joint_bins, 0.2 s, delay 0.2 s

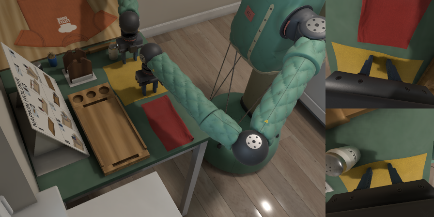R joints 85 51 -90 119 85 -88 -20, 665 -190 13, 0 0 -100, -100 2 0, 44. L joints 76 32 -79 114 80 -97 -13, 669 21 13, 0 0 -100, 100 -3 0, 37. Torso joints 532. Base. Camera 1145 902 1129, -34 -54 -77, -88 46 6

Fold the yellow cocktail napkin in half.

128 128 128 128 128 128 128 57 128 128 128 128 128 128 128 45 128 128 128 128
